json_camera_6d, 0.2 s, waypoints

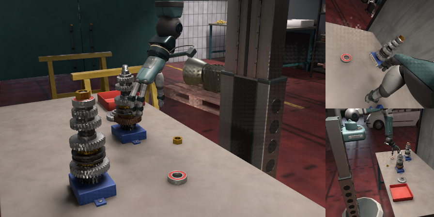R -36 -5 882, 2 95 31, -61 25 -75, 83, tips 15 -3 125, 21 96 126, 4 96 126. Base. Camera 1201, -2 -95 -31
{"arm": {"position": [-0.036, -0.005, 0.882], "rotation": [0.789, 0.176, -0.588, -0.614, 0.253, -0.748], "gripper": 0.083, "thumb": [0.015, -0.003, 0.125], "index": [0.021, 0.096, 0.126], "middle": [0.004, 0.096, 0.126]}, "base": [0.000, 0.000, 0.000]}

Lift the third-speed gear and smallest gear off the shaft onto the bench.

{"arm": {"position": [-0.058, -0.041, 0.913], "rotation": [0.739, 0.196, -0.645, -0.674, 0.239, -0.699], "gripper": 0.083, "thumb": [0.015, -0.002, 0.125], "index": [0.021, 0.096, 0.126], "middle": [0.004, 0.096, 0.126]}, "base": [0.000, 0.000, 0.000]}
